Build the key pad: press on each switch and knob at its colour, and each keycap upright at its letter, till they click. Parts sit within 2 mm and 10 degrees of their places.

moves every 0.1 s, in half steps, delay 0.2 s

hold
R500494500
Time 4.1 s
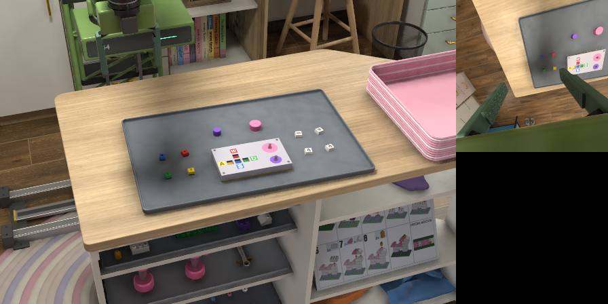C539 R446687556500600500595500530104e425564653

R500480500e500482500
R500466500e501464497
R500464500e501460497
R500476500e501472497
hold
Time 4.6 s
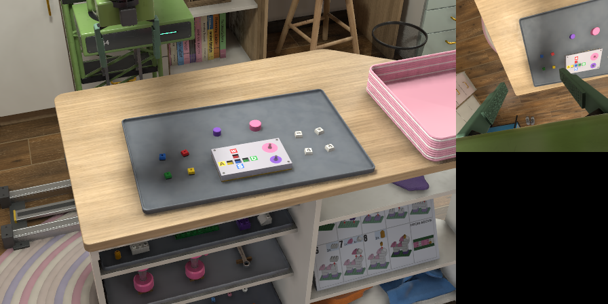C539 R446681556500600500595500530104e425558653

hold
hold
hold
hold
B500501502
B500507513
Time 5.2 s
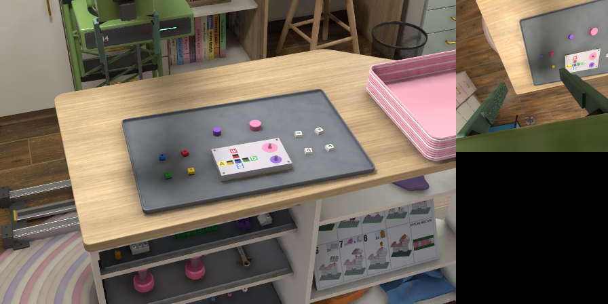C539 R446680556500600500595500530104e425556653

B500518529
B500526543
B501528546
B502522537
B501511519
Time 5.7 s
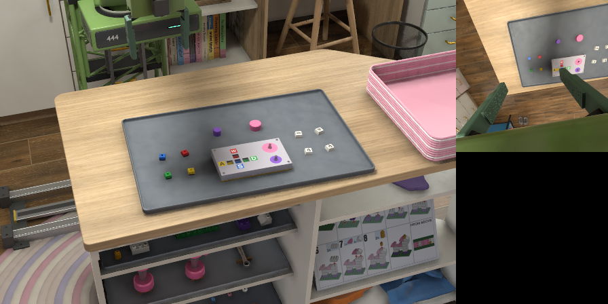C539 R472680563500600500592500539104e445556659

hold
hold
hold
hold
hold
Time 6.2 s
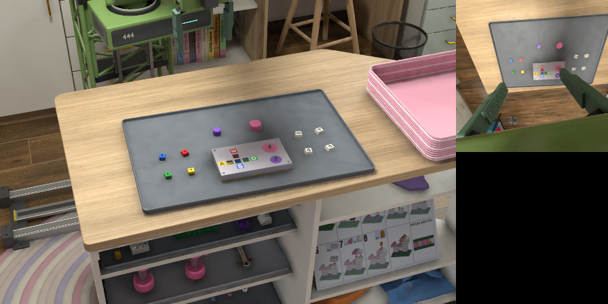C539 R485680568500600500590500544104e450556661

hold
R489522496500504500460
R478546491500508500460
R468570484500512500460
R461584483500514500460
R456592479500516500460
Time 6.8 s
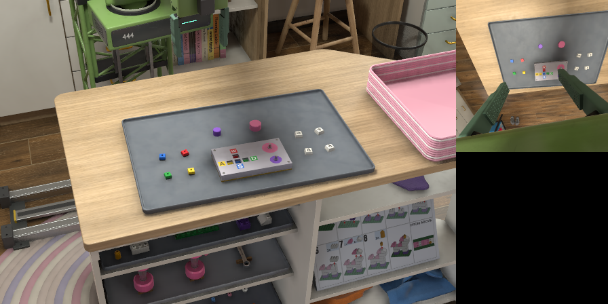C539 R482686566500600500592500540085e450559656

R456594479500516500464
R457592481500516500500
R457594481500516500500
R455592480498516501500
R457592481498516501500
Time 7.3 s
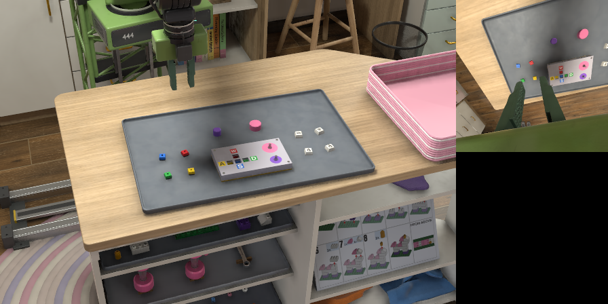C539 R469714560500600500597500524028e448569639

R461594483500516500500
R468596484500516500500
R478588491500516500500
R489572496500514500500
R496552497498510501500
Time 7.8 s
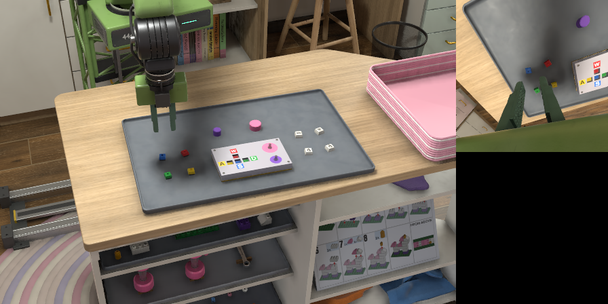C539 R460738556500600500599500511028e446582621

R499536498
R500518500500502500500
R501510502
hold
R500500500
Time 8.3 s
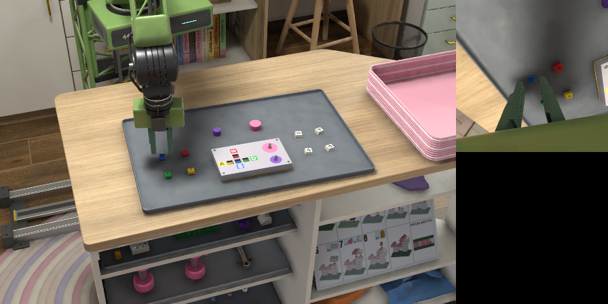C539 R459749556500600500600500504028e447587616

hold
hold
R498512501
R498522501500498500495
R498520501
R500512500
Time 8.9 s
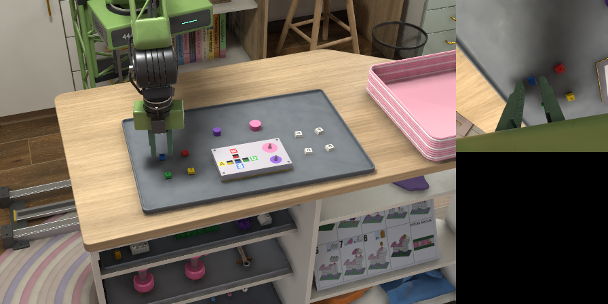C539 R459751556500600500600500505028e447589614

hold
hold
R500500500500500500477
R500500500
hold
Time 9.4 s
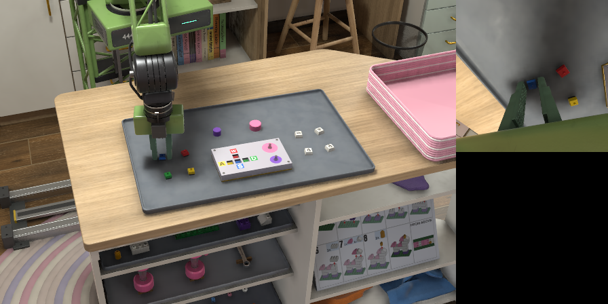C539 R459753556500600500600500505016e447590613

hold
R500496500
R506476499
R518454496500496500500
R548446490498492501500
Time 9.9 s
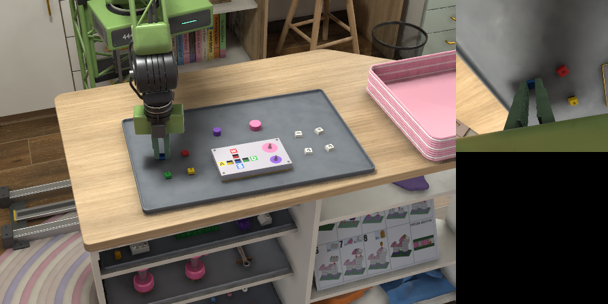C539 R459751556500600500600500505013e447588614

R579454484500490500500
R599470479500488500500
R604484477500488500500
R607498477499488498500
R605504478499486498500
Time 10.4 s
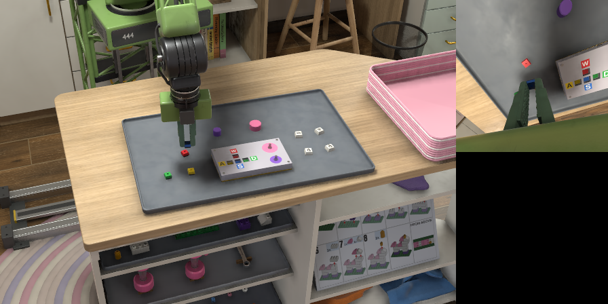C539 R480740552499600500599501514013e459586620

R595508481500488500500
R579514484500490500500
R548520490499492498500
R522522496
R506516499
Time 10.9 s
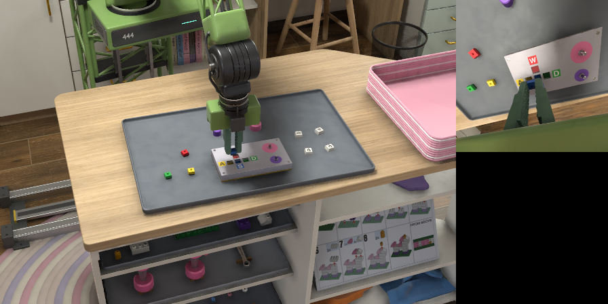C539 R503744547500600500597500525013e473593618

R502510499500500500500
hold
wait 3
R500502500
hold
hold
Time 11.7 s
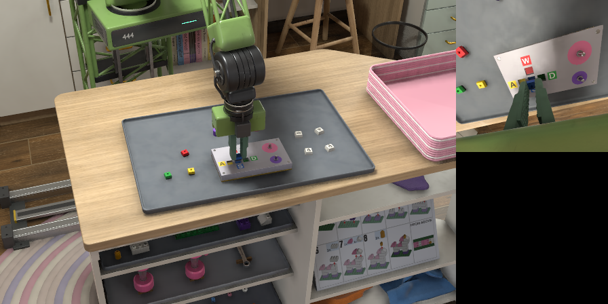C539 R504746547500600500597500525013e474595616

hold
R498506501
R499514503
R501518502
R500516500
R500518500
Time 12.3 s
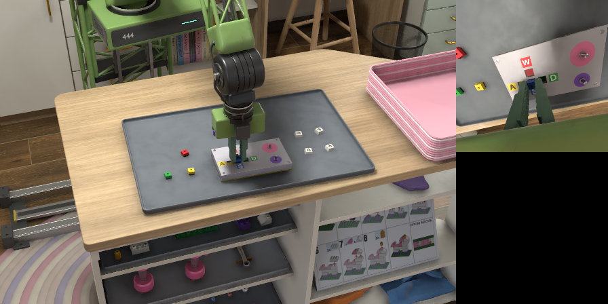C539 R504748547500600500597500525013e474596615

R500524500
R500528500
R500526500
R500516500
R500504500
R500502500
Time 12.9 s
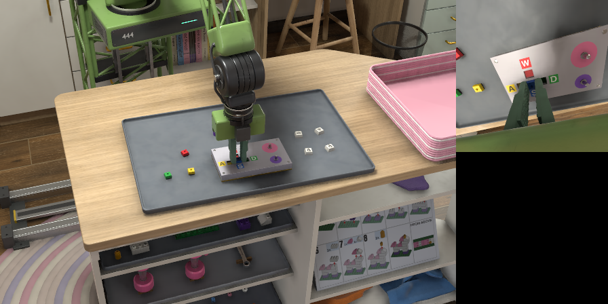C539 R504749547500600500597500525013e474596615

hold
hold
R500502500500500500510
R500502500500500500507
hold
hold
